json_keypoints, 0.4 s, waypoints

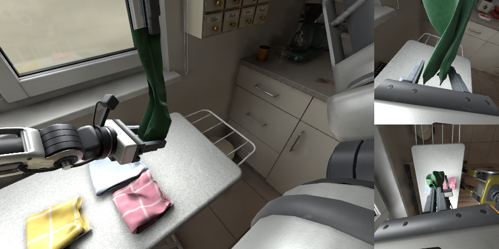R 437 -219 1262, 0 0 -100, -98 -17 -1, 4. L 418 -174 1007, 11 -84 -53, -99 -13 0, 60. Base. Head -37 43. Camera 106 -50 1353, 58 -44 -68, -60 -80 0
{"right": {"points": [436.6, -219.2, 1382.3, 449.0, -216.8, 1262.3, 425.5, -221.0, 1262.2]}, "left": {"points": [405.2, -72.4, 1070.4, 378.8, -178.7, 1007.0, 458.1, -168.4, 1007.1]}, "base": [0.0, 0.0, 0.000], "head": [-0.649, 0.750]}

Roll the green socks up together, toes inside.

{"right": {"points": [436.6, -219.2, 1382.3, 447.3, -217.1, 1262.4, 427.1, -220.6, 1262.3]}, "left": {"points": [406.1, -65.9, 1069.7, 388.2, -171.1, 1006.5, 450.6, -163.0, 1006.6]}}
